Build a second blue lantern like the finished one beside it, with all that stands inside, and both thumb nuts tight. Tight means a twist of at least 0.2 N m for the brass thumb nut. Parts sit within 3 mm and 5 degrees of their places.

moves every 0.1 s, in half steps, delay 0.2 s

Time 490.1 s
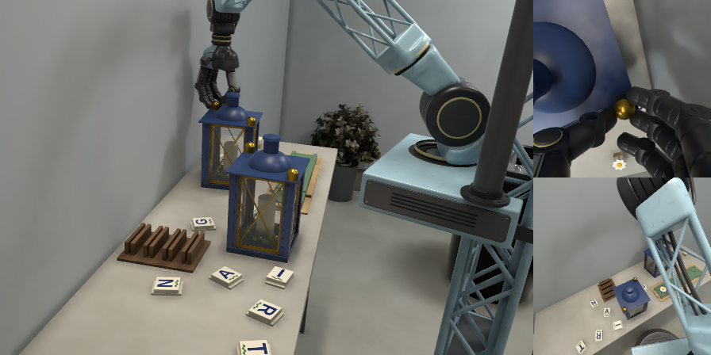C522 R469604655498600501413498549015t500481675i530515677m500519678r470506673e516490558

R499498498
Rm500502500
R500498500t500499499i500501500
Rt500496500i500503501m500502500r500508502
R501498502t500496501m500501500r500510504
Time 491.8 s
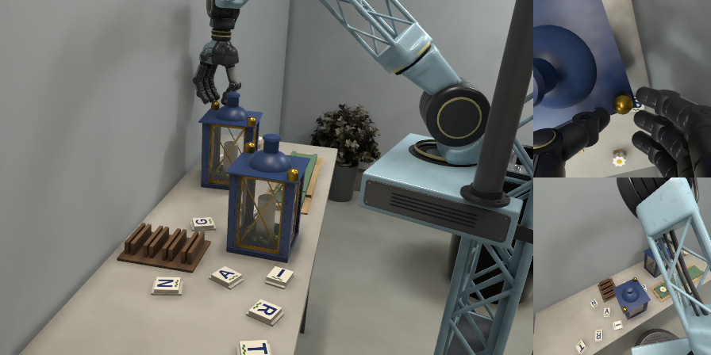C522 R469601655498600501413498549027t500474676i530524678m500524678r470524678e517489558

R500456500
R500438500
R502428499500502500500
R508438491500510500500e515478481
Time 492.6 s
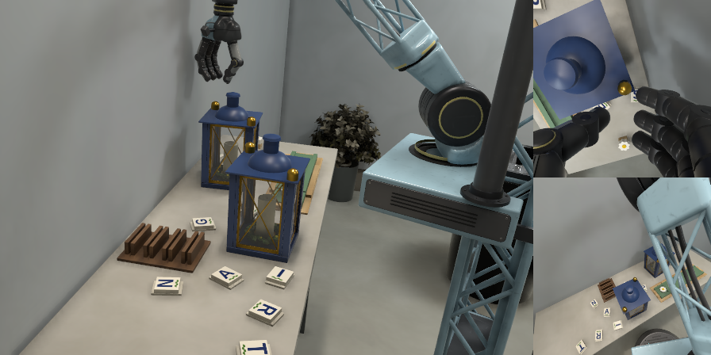C522 R471582653498600502416497555028t500473676i530524678m500524678r470524678e522481553

R520500469498534499500e500496465
R521500471500534500500
R520500469500534500500
R522500469499534498500
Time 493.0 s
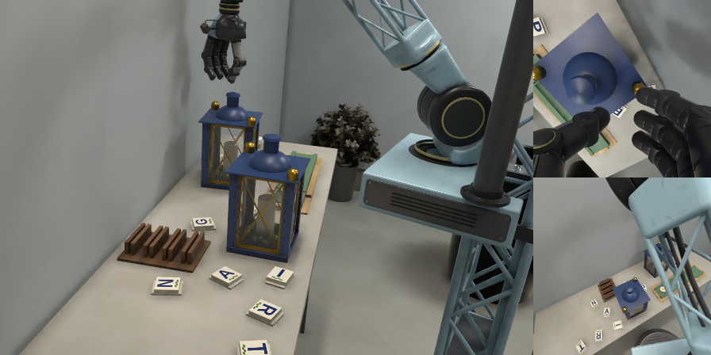C522 R475581647498600502432497574028t500473676i530524678m500524678r470524678e524479546

R521500471499534498500
R521500471500534500500
R523500470500534500500e501500462
R523500470499534498500
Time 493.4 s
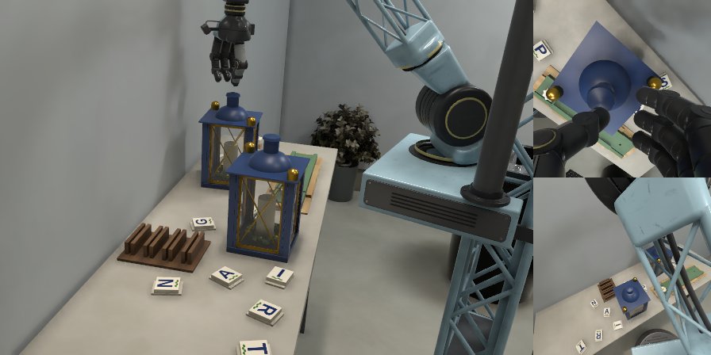C522 R480581641499600502454497589028t500473676i530524678m500524678r470524678e525477538

R520502469499534498500
R522500469500534500500
R525498470500534500500
R523500470499534498500
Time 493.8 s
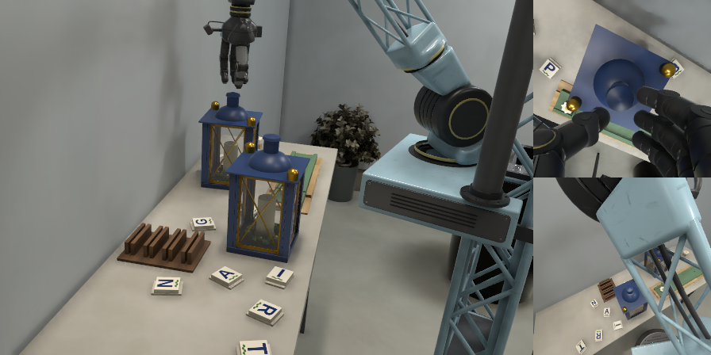C522 R485581634499600503478497597028t500473676i530524678m500524678r470524678e526477530

R519502472499534498500e496508464
R520500469500534500500
R522498469498534501500
R523500470498534499500
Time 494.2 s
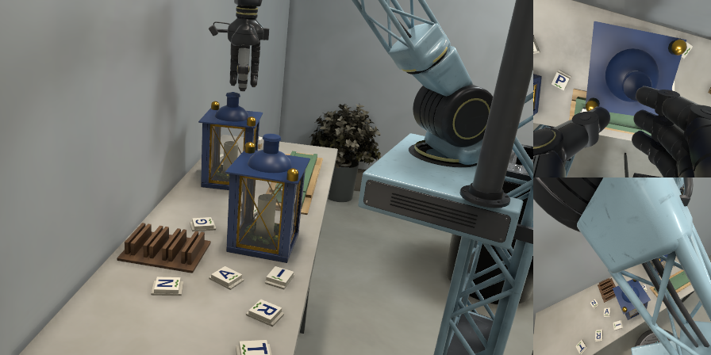C522 R489581628500600503504497600028t500473676i530524678m500524678r470524678e527477522

R521502473499536498500
R520500469499534498500e496512459
R520498469500534500500
R518504476500532500500
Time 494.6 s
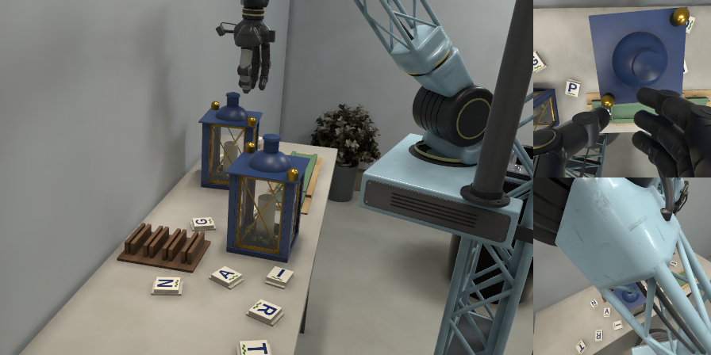C522 R494581622500600502530498595028t500473676i530524678m500524678r470524678e528477515

R515510479499530498500
R511524482499520498500
R509536487500510500500e486516489
R507548494
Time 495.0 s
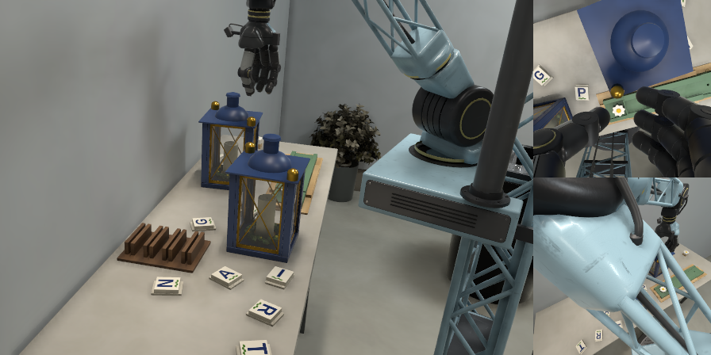C522 R498582616501600502552497585028t500473676i530524678m500524678r470524678e528480507

R502554499500502500500
R501552502
R501546502
R502532499e485514504
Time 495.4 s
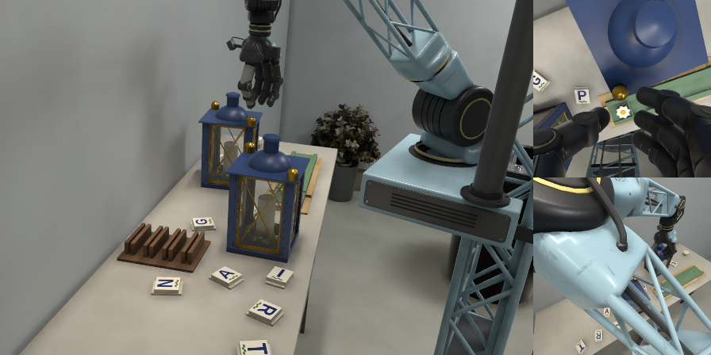C522 R499592614501600502556497583028t500473676i530524678m500524678r470524678e524483507

R502520499
hold
R500502500
R500500500
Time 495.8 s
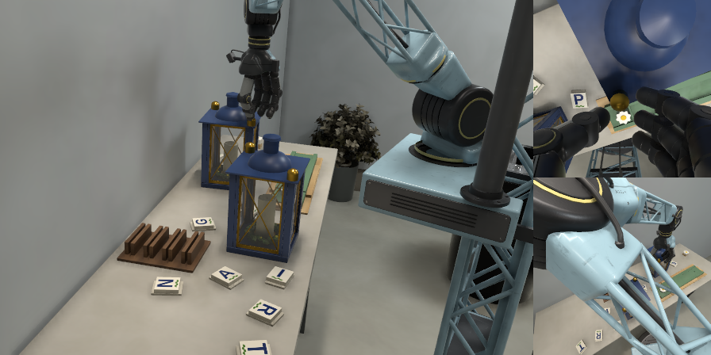C522 R499599614501600502556497583028t500473676i530524678m500524678r470524678e521486508

hold
hold
R500500500
R499502498
R499506496
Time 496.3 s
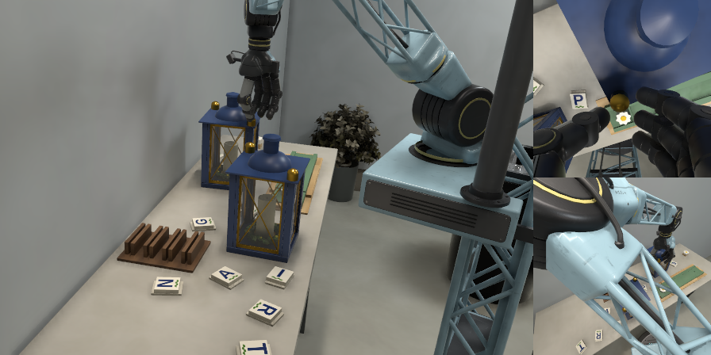C522 R500600614501600502556497583028t500473676i530524678m500524678r470524678e521486508

R499510496
R497512497
R497512497
R499512498
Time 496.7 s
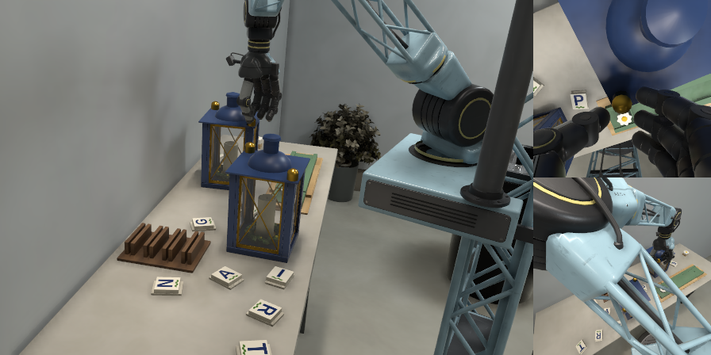C522 R499601613501600502556497583028t500473676i530524678m500524678r470524678e521486508

R500510500
R501508502
hold
R500502500
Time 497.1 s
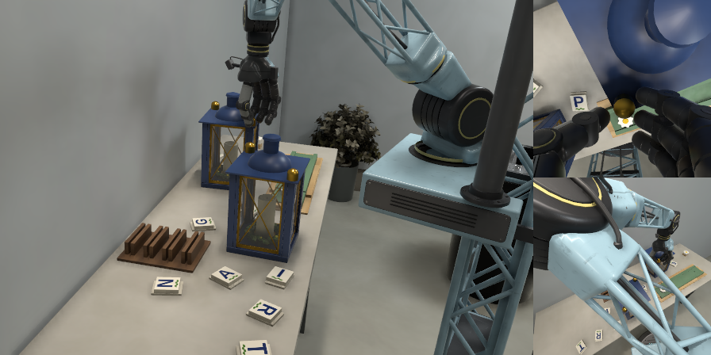C522 R499604613501600502556497583028t500473676i530524678m500524678r470524678e520487508

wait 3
Rt500503500i500497500m500497500r500497500
Rt500505499i500498500m500498500r500498500
R502500501t500501500i500499500m500499500r500499500
Rt500502499i500499500m500499500r500499500
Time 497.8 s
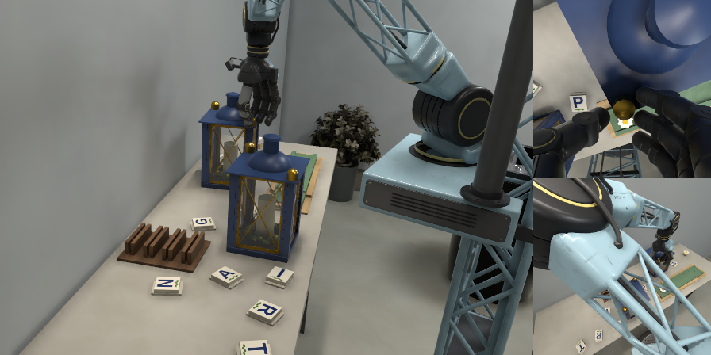C522 R499604613501600502556497583027t500474676i530524678m500524678r470524678e519487508

R500500500t500508498i500496499m500496499r500496499
Rt500503500i500497500m500497500r500498500
Rt500503500
Rt500508497i500495499m500495499r500495499
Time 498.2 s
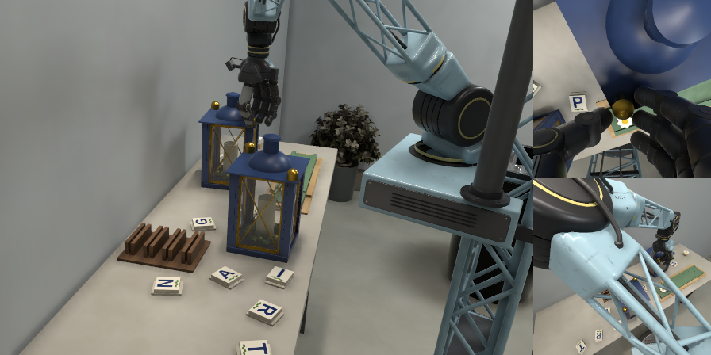C522 R499604613501600502556497583021t500477675i530522678m500522678r470522678e519487508

Rt500506498i500497499m500497499r500497499
Rt500504499m500497499
Rt500504499i500499500m500496499r500498500
Ri500499500
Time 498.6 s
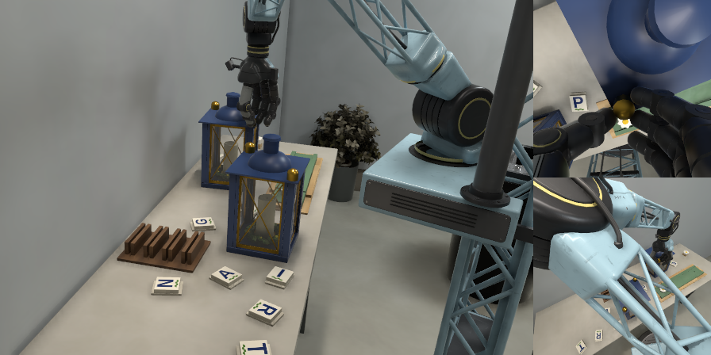C522 R499604613501600502556497583015t500482674i530517677m500520678r470518677e519487508

Rt500508497i500497499m500494498r500497499
Rt500509497i500497499m500493498r500497499
Rt500510496i500496499m500492498r500497499
Rt500512495i500495498m500491497r500496499
Rt500513495m500490497r500496499
Rt500515494i500494498m500489496r500496499
Rt500516493i500494498r500497499
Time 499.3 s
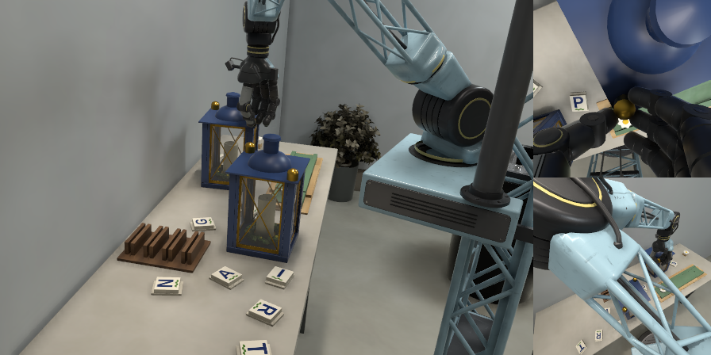C522 R499604613501600502556497583013t500483674i530515677m500519678r470513676e519487508

Rt500520491i500491497m500486495r500495498
Rt500520490m500485494
Rt500521490i500489496m500484494r500495498
Rm500483494r500497499
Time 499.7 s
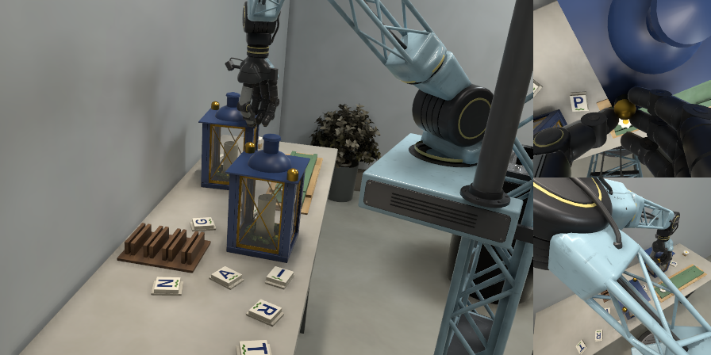C522 R499604613501600502556497583011t500484674i530515676m500519678r470509675e519487508

hold
hold
R501500502500508500500
R501500502500518500500
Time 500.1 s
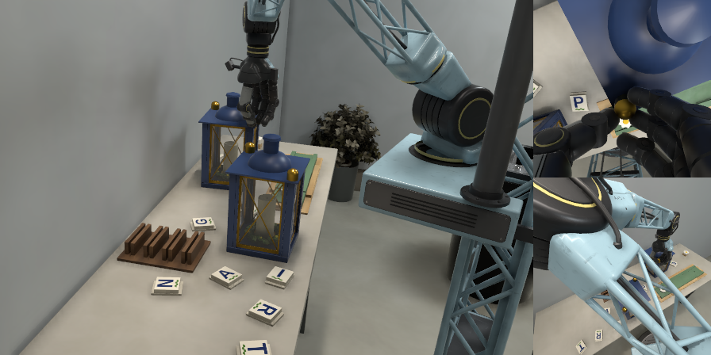C522 R499604613501600502556497583011t500485674i530515676m500519678r470505673e519487508

R501500504500514500500
hold
hold
R501500504500510500500
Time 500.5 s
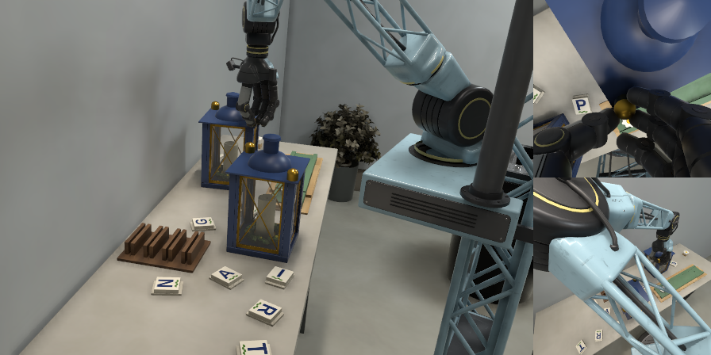C522 R499604613502600502563497578010t500485674i530514676m500518678r470505673e518489508

R501500502500520500500e488516493
hold
R501500504500506500500
hold
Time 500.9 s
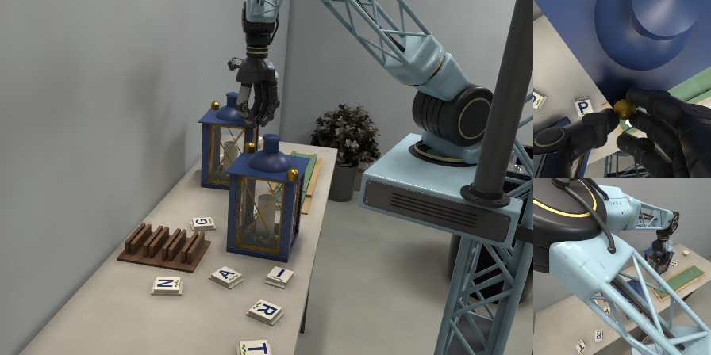C522 R499604613502600502569497573010t500485674i530514676m500518678r470505673e517490507

hold
R501500504500510500500
R501500502500516500500
hold
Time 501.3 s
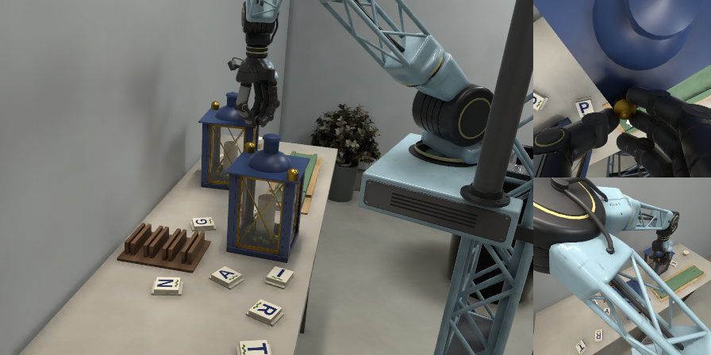C522 R499604613502600502570498572010t500485674i530514676m500518678r470505673e517491507

R501500504500506500500
hold
hold
R501500504500508500500
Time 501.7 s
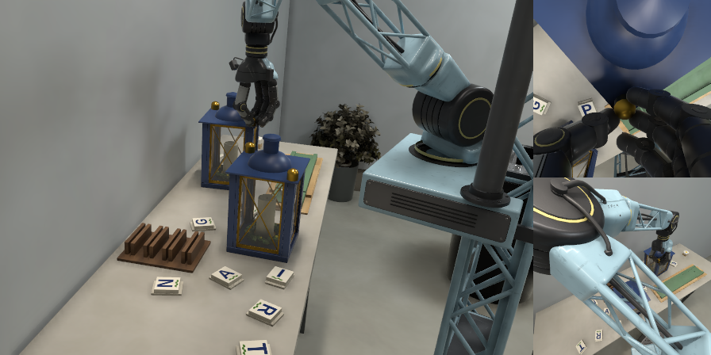C522 R498604612502600501574498567010t500485674i530513676m500518678r470505673e516492506

R501500502500516500500
hold
hold
hold
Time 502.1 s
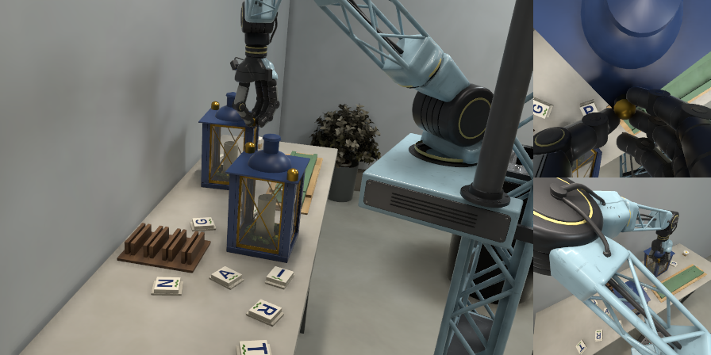C522 R498604612502600501578497563009t500485674i530513676m500518678r470505673e516493506

R501500504501510502500
R501500502502518501500
hold
R503500503500506500500
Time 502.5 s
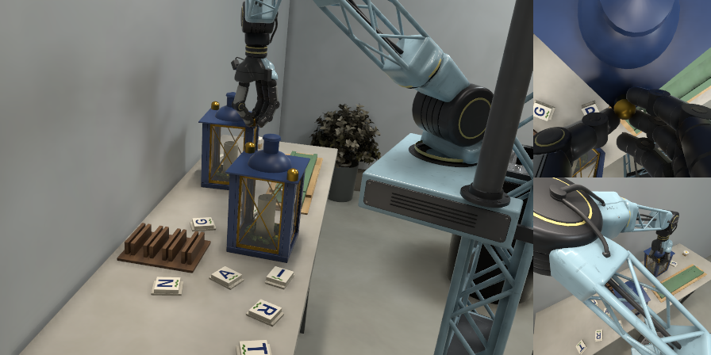C522 R498604612502600501581498559009t500485674i530513676m500518678r470505673e515493506

hold
hold
R501500504500510500500e493514496
R501500502500516500500
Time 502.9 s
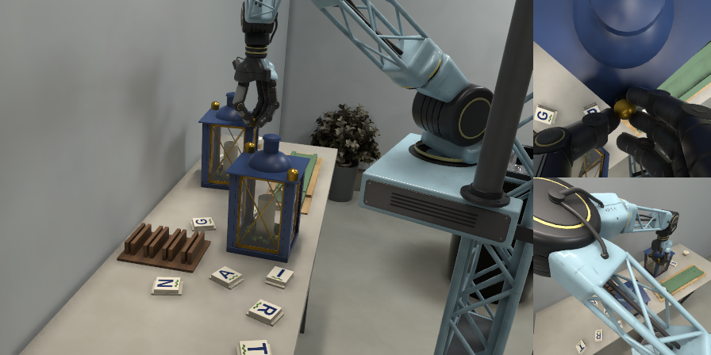C522 R498604612502600501583498556009t500486674i530514676m500518678r470505673e515494505

R501500502500512500500
R503500503500506500500t500519491m500482493
hold
hold
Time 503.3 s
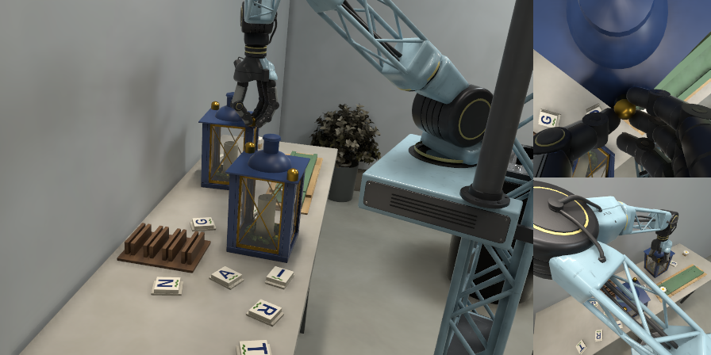C522 R498604612502600501586498551009t500486674i530514676m500518678r470505673e514496504

R503500503500510500500
R501500502500516500500
R501500502500514500500
R503500503
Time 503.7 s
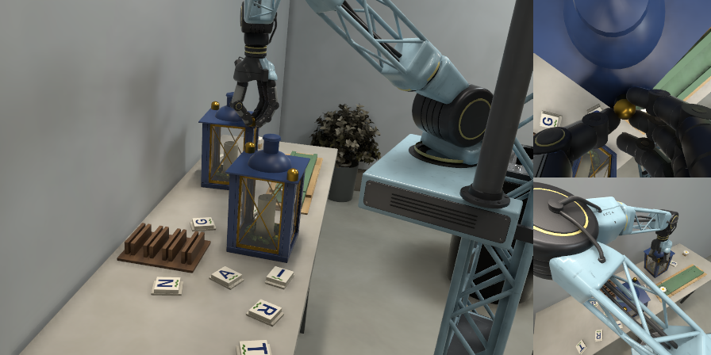C522 R498604612502600501588498547009t500486674i530513676m500518678r470505673e514496504

hold
hold
R503500503500510500500
R501500502500516500500
hold
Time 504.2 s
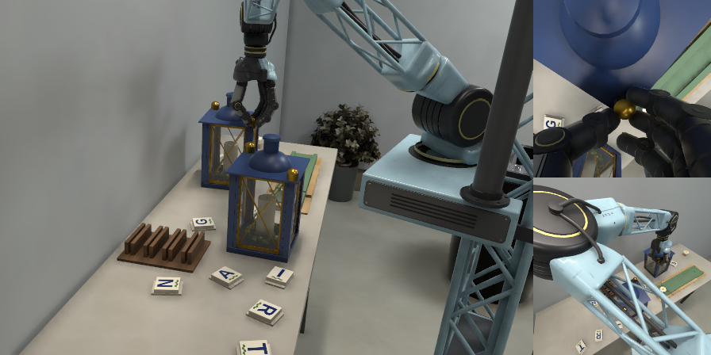C522 R498604612502600501590498544009t500486674i530513676m500518678r470505673e513497504

R503500503502506499500
hold
R503500503500504500500
hold
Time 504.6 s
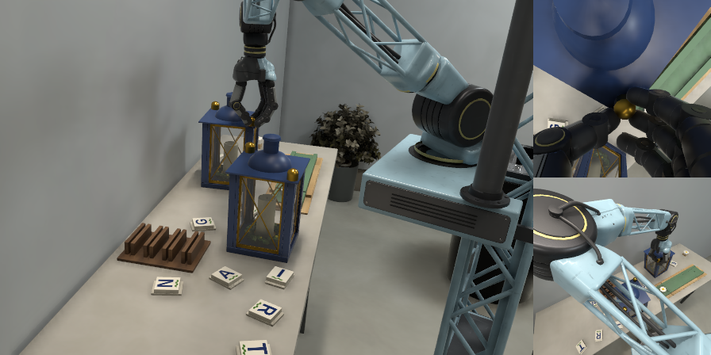C522 R497604612502600501592497539009t500486674i530513676m500518678r470505673e513498503

R501500502500510500500
R500500500500514500500
R500500500500512500500
hold
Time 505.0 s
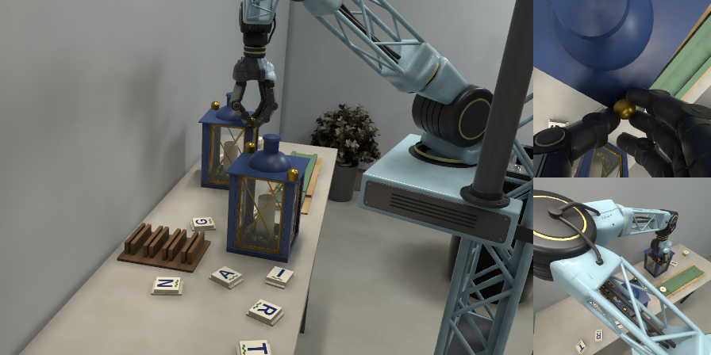C522 R497604612503600501593497536009t500486674i530513676m500518678r470505673e512498503

hold
R501500502500508500500
R501500502500514500500
R501500502500512500500
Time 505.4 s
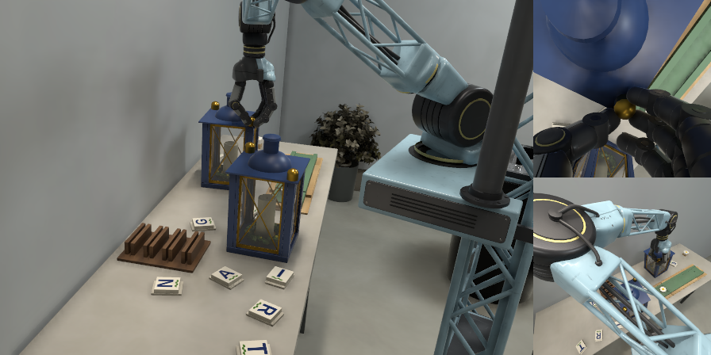C522 R497604612503600501595497532009t500486674i530514676m500518678r470505673e512499503

hold
hold
hold
Rt500518492i500490496
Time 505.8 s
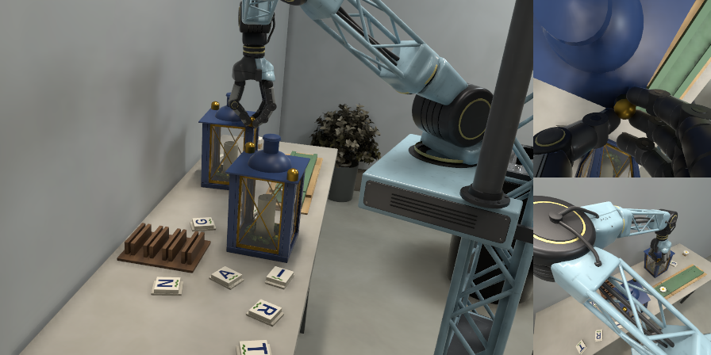C522 R497604612503600500596497527009t500485674i530513677m500518678r470505674e511500503

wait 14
Rt500515493i500491497m500483493r500501501
Rt500513495i500493498m500485494
Rt500506498i500497499m500493498
Rt500501500i500500499m500499500r500499499
Rt500500499i500501500m500501500r500500499
Rt500500499i500501500
Rt500500499i500501500m500500499r500502500
Rt500501499r500501500
R500498500t500499500i500504500m500503500r500504501
Rt500499499m500503500r500503500
Rt500499499m500503500
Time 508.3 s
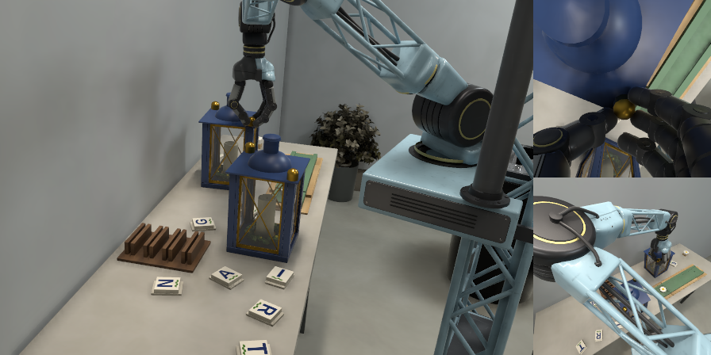C522 R497604612503600500597497526014t500482674i530515677m500520678r470506673e511500503

Rm500499500r500501500
Rt500496500i500503500m500502500r500506501
R502498501t500495501i500501501m500499500r500508503
R502496501t500493502i500504501m500503500r500512504
R500496500i500504501m500501500r500510503e496504495
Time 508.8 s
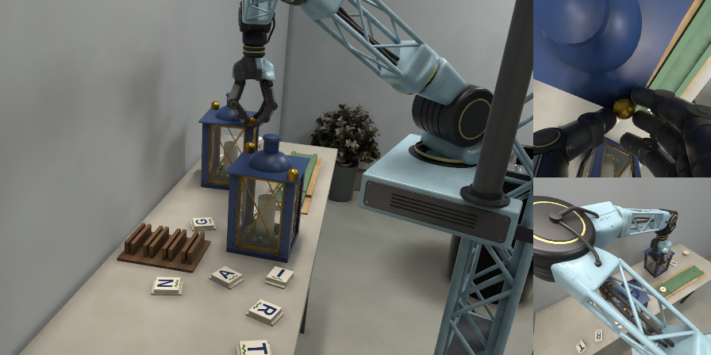C522 R497604612503600500597497526018t500481674i530519677m500522678r470509673e511500503

R500496500r500508502
R500494500m500501500
R500488500r500503501
R500486500t500499500i500501500
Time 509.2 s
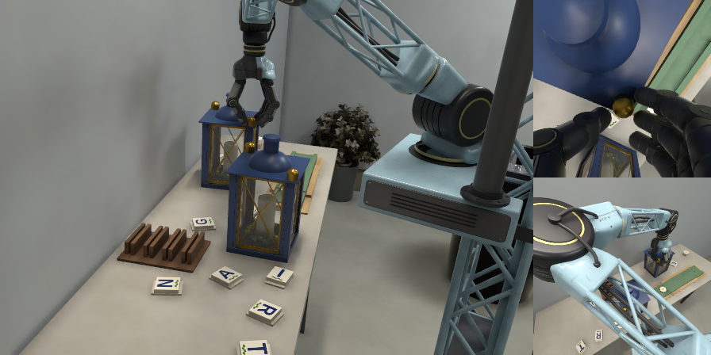C522 R497603612503600501597497526026t500475676i530523678m500524678r470521677e511500502

R500490500
hold
hold
hold
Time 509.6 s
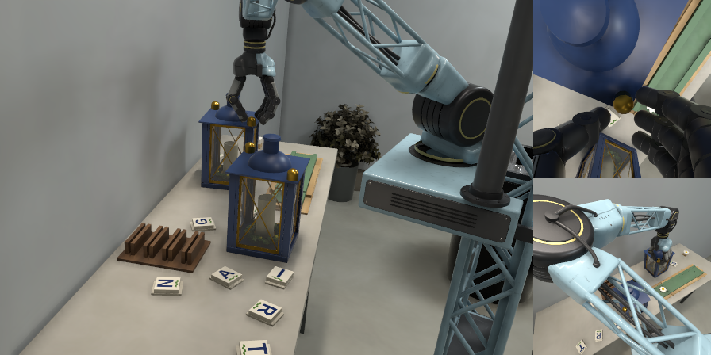C522 R497601612503600500597497526028t500474676i530524678m500525678r470524678e512499502

R500494500t500499500i500501500r500501500
R500484500t500498500i500502500m500502500r500503500
R500472500t500497500
R500460500t500498500
R502442499t500496500i500504500m500504500r500504500e518482491
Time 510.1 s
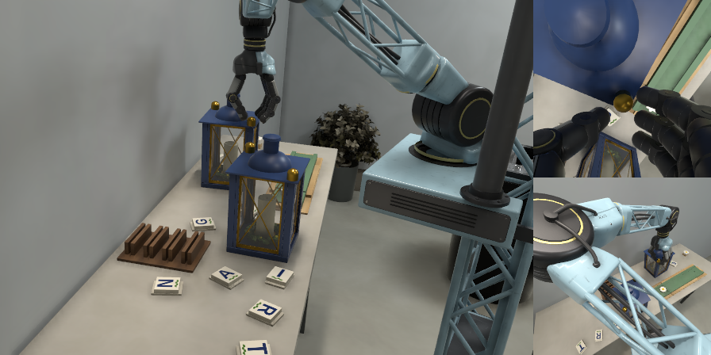C522 R497599612503600500597497526029t500473676i530525678m500525678r470525678e512498502

R502428501t500498500i500502500m500502500r500502500
R500426508500502500500t500495500i500505500m500505500r500505500
R500432521t500498500i500502500m500501500r500501500
R500456535500504500500t500495500i500505500m500504500r500504500e496492528
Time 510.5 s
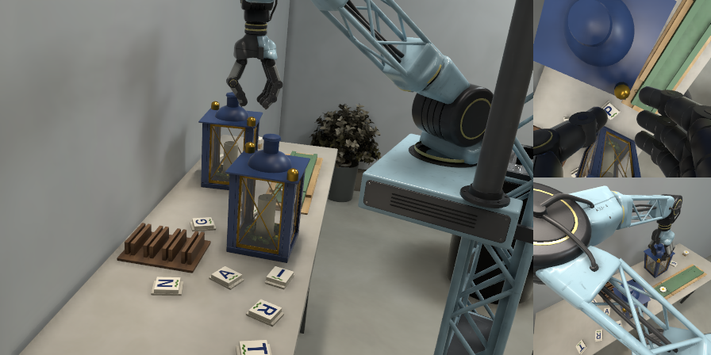C522 R497588612502600501597497526035t500470676i530528678m500528678r470528678e516494500

R499480546500508500500t500498500i500502500m500501500r500501500
R497496555500508500500t500495500i500504500m500505500r500505500
R498500559500508500500t500499500i500501500m500502500r500502500
R500502558501510502500t500496500i500504500m500505500r500505500
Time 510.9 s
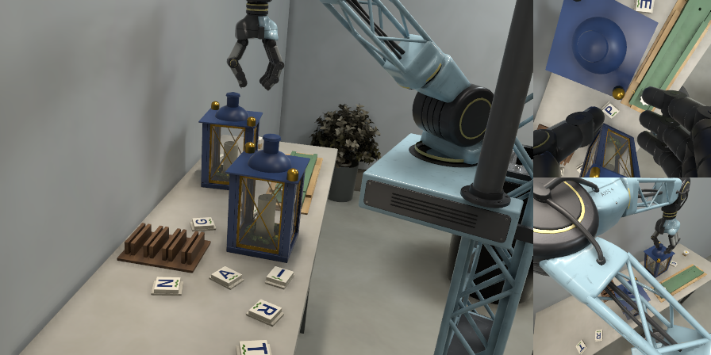C522 R497578619502600501597498522042t500466676i530532678m500531678r470532678e516492506

R500502558501510502500t500499500i500501500m500501500r500501500e478512554
R500502558501508502500t500495500i500505500m500504500r500504500
R498502559501508502500t500498500i500501500m500501500r500501500
R498500559501508502500t500495500i500505500m500504500r500504500
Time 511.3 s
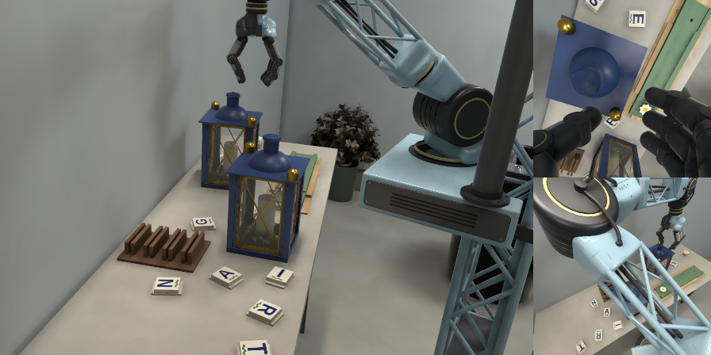C522 R497578631502600501599498516049t500463676i530535678m500535678r470535678e512494517

R500500558500508500500t500499500i500501500m500501500r500501500e485518554
R500502558500508500500t500496500i500504500m500505500r500504500
R500502558501510502500t500499500i500501500m500502500r500501500
R500500558501510502500t500495500i500505500m500505500r500505500
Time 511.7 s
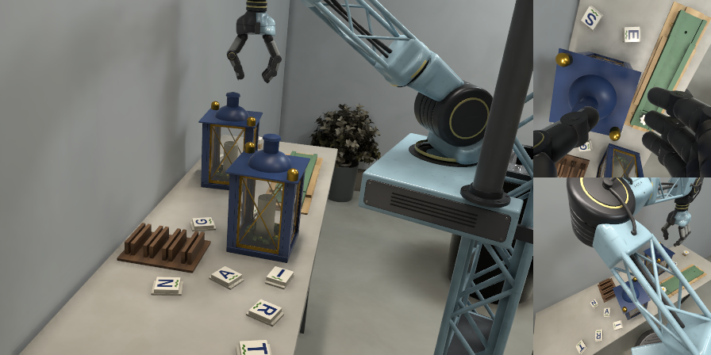C522 R496578644502600500600498510055t500460676i530538678m500538678r470538678e508496530

R498502559501508502500t500498500i500501500m500501500r500501500
R498502559501508502500t500495500i500504500m500504500r500505500e490518553
R500502558501508502500t500498500i500501500m500501500r500501500
R500502558502508501500t500495500i500505500m500504500r500505500
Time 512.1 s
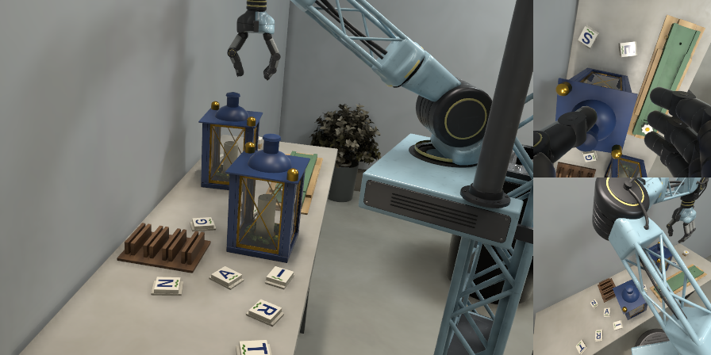C522 R496578656501600500600499503061t500457676i530541678m500541678r470541678e506500542

R500502558502510501500t500499500i500502500m500501500r500501500
R500502558501510502500t500495500i500505500m500505500r500505500
R500502558501508502500t500499500i500501500m500502500r500501500e500520556
R500502556501508502500t500495500i500504500m500505500r500505500
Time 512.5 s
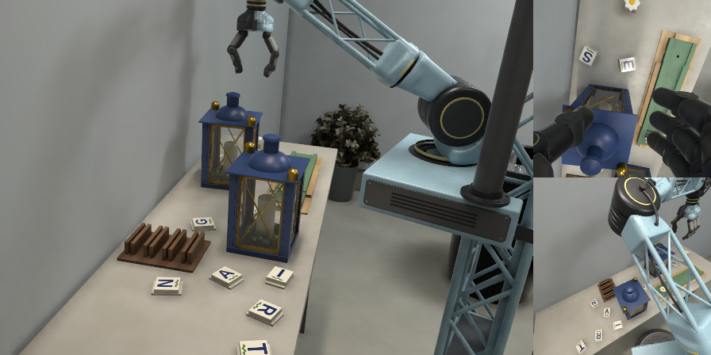C522 R495579669501600500600499496067t500454676i530544678m500544678r470544678e505503554

R499500548501508502500t500498500i500501500m500501500r500501500
R499500540501506502500t500495500i500505500m500504500r500505500
R501500531501504502500t500499500i500501500m500501500r500501500
R500500521t500496500i500505500m500504500r500504500
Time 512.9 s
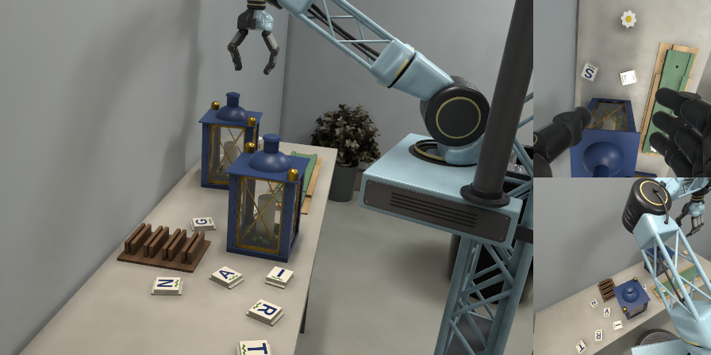C522 R495579681501600500600499490073t500451676i530547678m500547678r470547678e505507566

R500500513502502499500t500493500i500507500m500507500r500507500
Rt500490500i500510500m500510500r500510500
Rt500488500i500511500m500512500r500512500
R502500499501500502500t500487500i500512500m500512500r500512500
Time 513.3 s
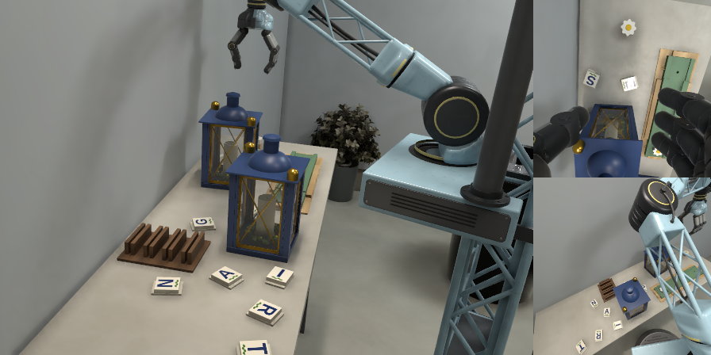C522 R495579686500600500599500488080t500448676i530551678m500551678r470551678e506509571

Rt500487500i500512500m500512500r500512500
Rt500487500i500512500m500512500r500512500
Rt500487500i500512500m500512500r500512500
Rt500488500i500512500m500512500r500512500
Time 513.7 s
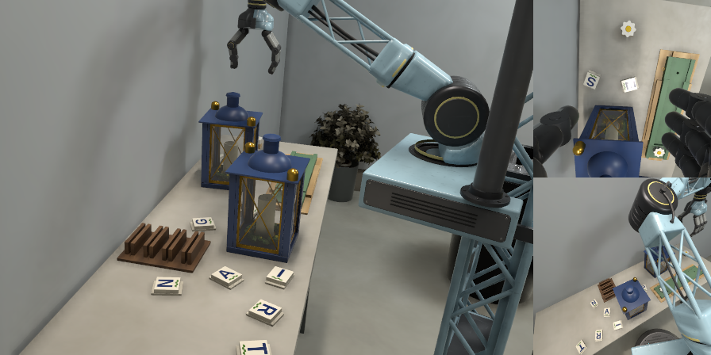C522 R495579686500600500599500488107t500434676i530565678m500565678r470565678e506509571

R500498500t500487500i500511500m500511500r500511500
Rt500487500i500510500m500511500r500510500
Rt500487500i500511500m500511500r500511500
Rt500492500i500507500r500507500
